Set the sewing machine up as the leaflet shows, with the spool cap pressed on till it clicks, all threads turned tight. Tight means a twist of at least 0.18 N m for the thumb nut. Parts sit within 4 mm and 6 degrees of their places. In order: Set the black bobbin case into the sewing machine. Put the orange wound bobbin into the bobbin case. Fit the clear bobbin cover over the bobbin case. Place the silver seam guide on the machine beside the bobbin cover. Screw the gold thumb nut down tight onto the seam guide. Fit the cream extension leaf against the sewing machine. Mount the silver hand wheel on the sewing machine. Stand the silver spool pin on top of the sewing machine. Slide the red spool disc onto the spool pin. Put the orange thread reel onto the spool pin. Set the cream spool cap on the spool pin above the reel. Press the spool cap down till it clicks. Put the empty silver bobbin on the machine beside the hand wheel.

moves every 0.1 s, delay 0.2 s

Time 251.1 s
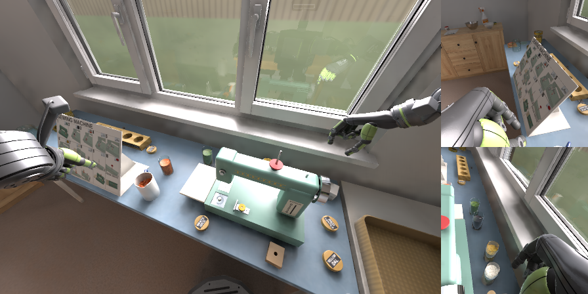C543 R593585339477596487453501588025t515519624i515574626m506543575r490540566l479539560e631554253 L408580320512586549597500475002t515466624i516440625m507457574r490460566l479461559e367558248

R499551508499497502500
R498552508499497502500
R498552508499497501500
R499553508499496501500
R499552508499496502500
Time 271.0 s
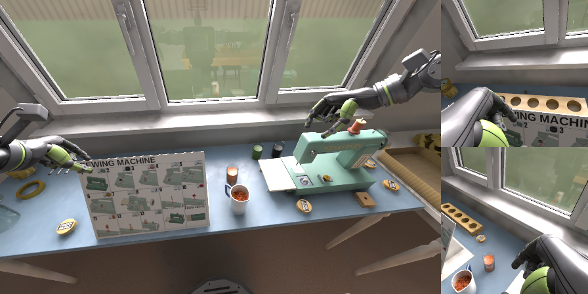C543 R568566338456587477456502590023t515521624i515574626m506543574r490540566l479539560e628553264 L408580320530592523561500421024t515480624i515426625m507457574r490460566l479461559e364555229

hold
hold
L491507498500501500500
L482516496500503500500
L472525494500504501500
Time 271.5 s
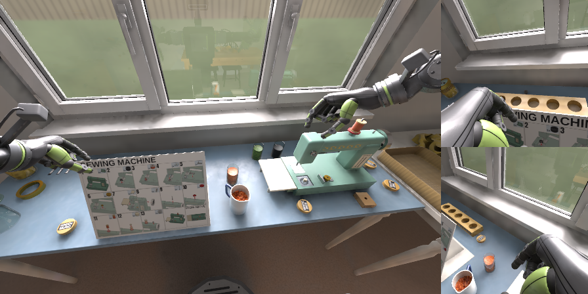C543 R568566338456586476456502590023t515521624i515574626m506543574r490540566l479539560e628553264 L408580320530592523561500421024t515480624i515426625m507457574r490460566l479461559e364555229

L464532493500505501500
L459536492499506501500
L456539492499507501500
L457540493500508502500
L460539496500509502500
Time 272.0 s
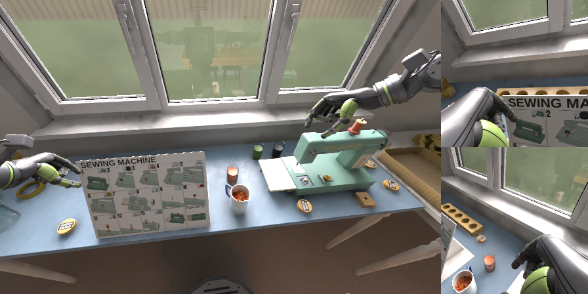C543 R568566338456586476456502590023t515521624i515574626m506543574r490540566l479539560e628553264 L393595318531593519554500416024t515480624i515426625m507457574r490460566l479461559e365552214

L466538500500512503500
L472537505500516504500
L479536510499520505500
L486534514499523506500
L492533518500526506500
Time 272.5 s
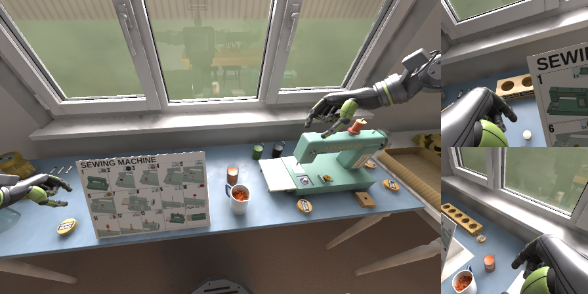C543 R568566338456586477456502590023t515521624i515574626m506543574r490540566l479539560e628553264 L372617317531594512535501406024t515480624i515426625m507457574r490460566l479461559e366552215

L496532521500528507500
L498529521500528507500
L499525519500526506500
L500519514501520505500
L500513509501514504500e505509523
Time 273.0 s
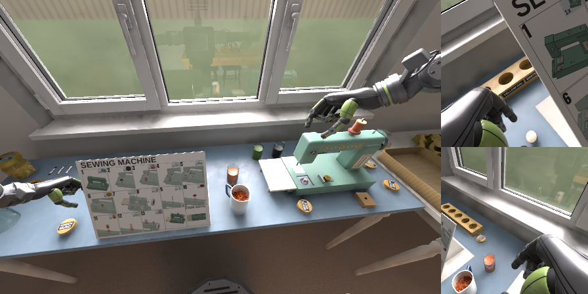C543 R568566338456587476456502590023t515521624i515574626m506543574r490540566l479539560e629553263 L367636326523597498487501401024t515480624i515426625m507457574r490460566l479461559e365563235

L500506504
L500500501500502501500
hold
hold
L502509498
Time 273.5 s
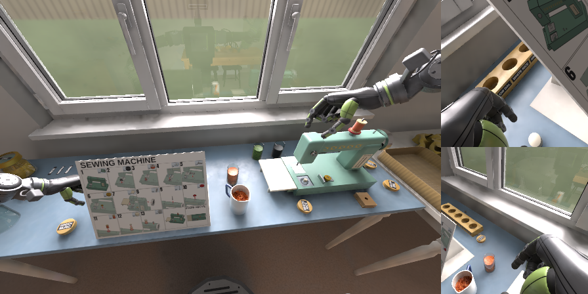C543 R568566338456586476456502590023t515521624i515574626m506543574r490540566l479539560e628552263 L367642331517598494465500406024t515480624i515426625m507457574r490460566l479461559e367568245

L504518496
L504521496
L504520497
L503519498
L503516498
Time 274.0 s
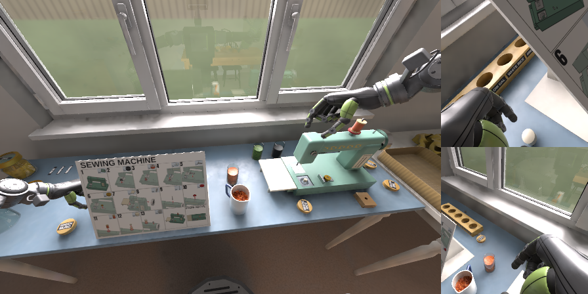C543 R568566338456586476456502590023t515521624i515574626m506543574r490540566l479539560e628552263 L368649330517598493465500406024t515480624i515426625m507457574r490460566l479461559e368571246

L502509499
L500502499
hold
hold
Lt500495500i500505500
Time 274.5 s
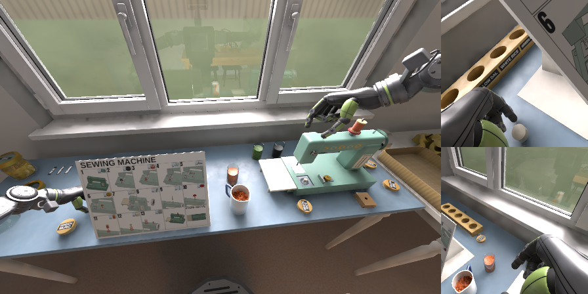C543 R568566338456586476456502590023t515521624i515574626m506543574r490540566l479539560e628552263 L369656329517598494465500406024t515480624i515426625m507457574r490460566l479461559e369574247

L501499499
Lt500495500i500505500
Lt500496500i500506500
Lt500497500i500506500
Lt500497500i500506500
Lt500496500i501506500
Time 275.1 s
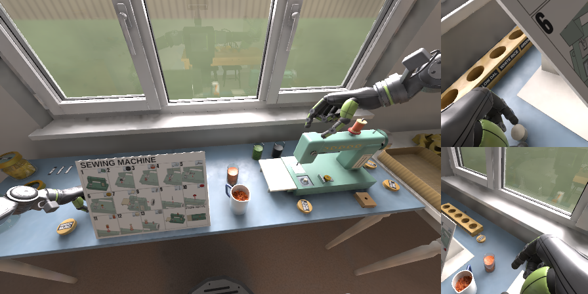C543 R568566338456586476456502590023t515521624i515574626m506543574r490540566l479539560e628552263 L369656329517598494465500406015t515475624i515432626m507457574r490460566l479461559e369574247

Lt500499500i500502500
Lt500497499i501505498
Lt500492498i501509497m500500497r500500498l500500498
Lt501490498i502510497r500500497
Lt501489497m500500497l501500497
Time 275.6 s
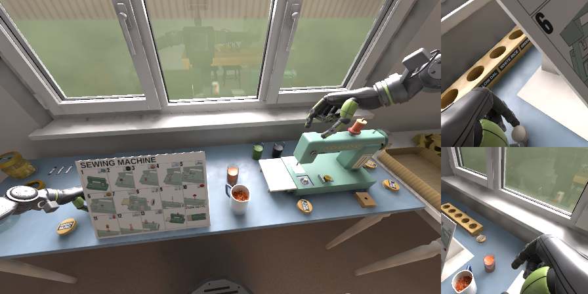C543 R568566338456586476456502590023t515521624i515574626m506543574r490540566l479539560e628553263 L369656329517598494465500406011t515473624i515437626m507457574r490460566l479461559e369574247

Lm500500497r500500497
Lm500500497r500500497l501499498
Lt501490498m500500497l500500498
Li501510497m500500497r500500497l500500498
hold
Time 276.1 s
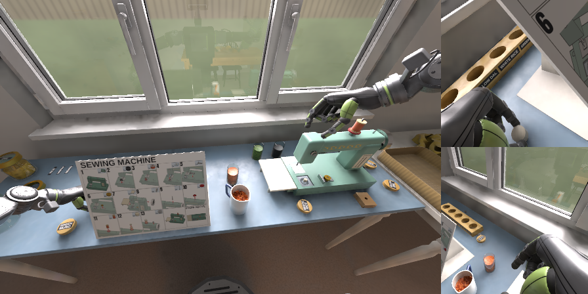C543 R568566338456586476456502590023t515521624i515574626m506543574r490540566l479539560e628552263 L369656329517598494465500406010t515472624i516438625m507457569r490460562l479460556e369574247

Lt502490498m500500497r500499497l500499498
hold
hold
L501491499m500499498r500499499l500499498
L501482499
